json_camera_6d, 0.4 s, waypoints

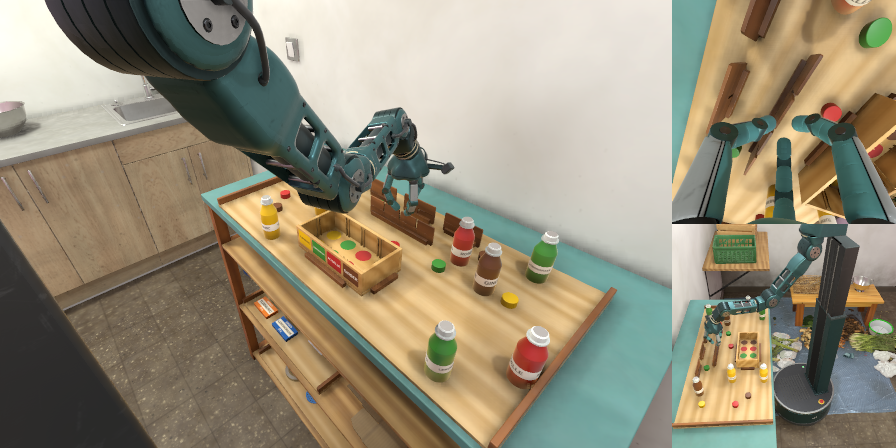R 178 -46 910, 4 82 57, -77 39 -51, 23, tips 0 -20 153, 17 10 152, -17 10 152. Base. Camera 577, -4 -82 -57
{"arm": {"position": [0.178, -0.046, 0.910], "rotation": [0.638, 0.419, -0.646, -0.769, 0.390, -0.507], "gripper": 0.023, "thumb": [0.000, -0.020, 0.153], "index": [0.017, 0.010, 0.152], "middle": [-0.017, 0.010, 0.152]}, "base": [0.000, 0.000, 0.000]}

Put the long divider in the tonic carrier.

{"arm": {"position": [0.179, -0.030, 0.924], "rotation": [0.632, 0.422, -0.650, -0.774, 0.386, -0.502], "gripper": 0.023, "thumb": [0.000, -0.020, 0.153], "index": [0.017, 0.010, 0.152], "middle": [-0.017, 0.010, 0.152]}, "base": [0.000, 0.000, 0.000]}
